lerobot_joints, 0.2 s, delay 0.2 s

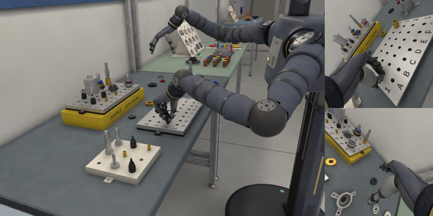R joints 76 52 -52 97 61 -87 34, 611 -300 221, 0 0 -100, 100 0 0, 96, tips 15 -12 123, 21 106 124, 4 106 125, -13 107 122, -28 104 102. L joints 55 53 -59 108 69 -57 3, 540 167 51, 4 -5 -100, -70 71 -6, 13, tips 15 -34 123, 23 -63 125, 5 -60 124, -10 -43 56, -22 -42 51. Torso joints 678. Base. Camera 425 1098 504, 13 -91 -40, -99 -12 -4
{"right_j1.pos": 75.5, "right_j2.pos": 52.4, "right_j3.pos": -51.8, "right_j4.pos": 96.5, "right_j5.pos": 61.2, "right_j6.pos": -87.1, "right_j7.pos": 34.4, "right_grip.pos": 100, "right_thumb_x.pos": 15.0, "right_thumb_y.pos": -12.1, "right_thumb_z.pos": 123.1, "right_index_x.pos": 21.1, "right_index_y.pos": 105.7, "right_index_z.pos": 124.2, "right_middle_x.pos": 4.0, "right_middle_y.pos": 106.4, "right_middle_z.pos": 125.3, "right_ring_x.pos": -12.5, "right_ring_y.pos": 106.8, "right_ring_z.pos": 121.6, "right_little_x.pos": -28.2, "right_little_y.pos": 104.4, "right_little_z.pos": 102.2, "left_j1.pos": 55.2, "left_j2.pos": 52.9, "left_j3.pos": -59.3, "left_j4.pos": 107.9, "left_j5.pos": 69.4, "left_j6.pos": -57.1, "left_j7.pos": 3.0, "left_grip.pos": 13, "left_thumb_x.pos": 15.2, "left_thumb_y.pos": -33.7, "left_thumb_z.pos": 122.9, "left_index_x.pos": 23.3, "left_index_y.pos": -62.9, "left_index_z.pos": 124.9, "left_middle_x.pos": 5.4, "left_middle_y.pos": -60.1, "left_middle_z.pos": 123.7, "left_ring_x.pos": -10.3, "left_ring_y.pos": -43.3, "left_ring_z.pos": 55.7, "left_little_x.pos": -22.1, "left_little_y.pos": -41.8, "left_little_z.pos": 50.6, "t1.pos": 677.7, "forward.pos": 0.0, "left.pos": 0.0, "turn_left.pos": 0.0}

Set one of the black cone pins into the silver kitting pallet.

{"right_j1.pos": 75.5, "right_j2.pos": 52.4, "right_j3.pos": -51.8, "right_j4.pos": 96.5, "right_j5.pos": 61.2, "right_j6.pos": -87.1, "right_j7.pos": 34.4, "right_grip.pos": 100, "right_thumb_x.pos": 14.9, "right_thumb_y.pos": -12.0, "right_thumb_z.pos": 123.1, "right_index_x.pos": 21.1, "right_index_y.pos": 105.6, "right_index_z.pos": 124.3, "right_middle_x.pos": 3.9, "right_middle_y.pos": 106.3, "right_middle_z.pos": 125.3, "right_ring_x.pos": -12.6, "right_ring_y.pos": 106.7, "right_ring_z.pos": 121.6, "right_little_x.pos": -28.2, "right_little_y.pos": 104.3, "right_little_z.pos": 102.2, "left_j1.pos": 54.8, "left_j2.pos": 52.9, "left_j3.pos": -59.4, "left_j4.pos": 107.8, "left_j5.pos": 69.1, "left_j6.pos": -56.7, "left_j7.pos": 3.0, "left_grip.pos": 0, "left_thumb_x.pos": 16.6, "left_thumb_y.pos": -53.7, "left_thumb_z.pos": 115.0, "left_index_x.pos": 21.3, "left_index_y.pos": -50.1, "left_index_z.pos": 120.1, "left_middle_x.pos": 5.7, "left_middle_y.pos": -53.0, "left_middle_z.pos": 120.4, "left_ring_x.pos": -10.6, "left_ring_y.pos": -42.8, "left_ring_z.pos": 55.5, "left_little_x.pos": -21.5, "left_little_y.pos": -41.4, "left_little_z.pos": 50.9, "t1.pos": 677.7, "forward.pos": 0.0, "left.pos": 0.0, "turn_left.pos": 0.0}
